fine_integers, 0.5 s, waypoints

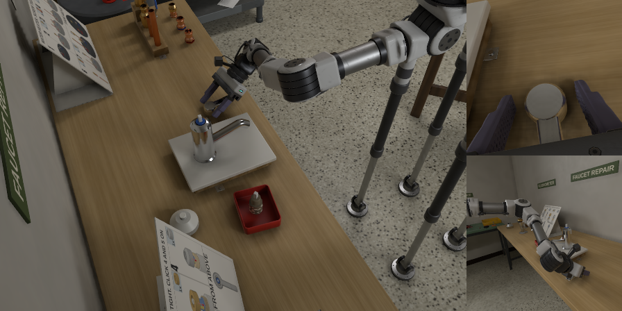R 729 -325 23, 78 11 -62, 13 -99 0, 66. Base. Camera 1055 677 1068, -23 -59 -78, -91 41 -4
72895,-32503,2301,-27646,-1810,-13457,6638,0,0,0

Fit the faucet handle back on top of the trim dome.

72867,-32515,2277,-27659,-1805,-13472,3079,1,-3,-2
